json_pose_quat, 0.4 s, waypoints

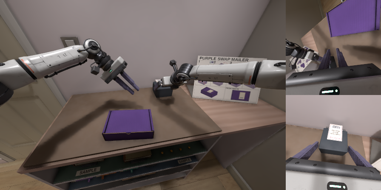R 732 -133 84, 68 15 -72, 21 -98 0, 128. L 580 59 160, 2 -64 -76, -2 76 -64, 26. Base. Camera 157 2 435, 81 2 -59, 3 -100 0
{"right": {"position": [0.732, -0.133, 0.084], "rotation": [0.041, -0.922, -0.098, -0.372], "gripper": 0.128}, "left": {"position": [0.580, 0.059, 0.160], "rotation": [0.003, -0.014, 0.939, -0.343], "gripper": 0.026}, "base": [0.000, 0.000, 0.000]}

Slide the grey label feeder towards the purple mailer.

{"right": {"position": [0.751, -0.129, 0.065], "rotation": [0.039, -0.922, -0.095, -0.373]}}
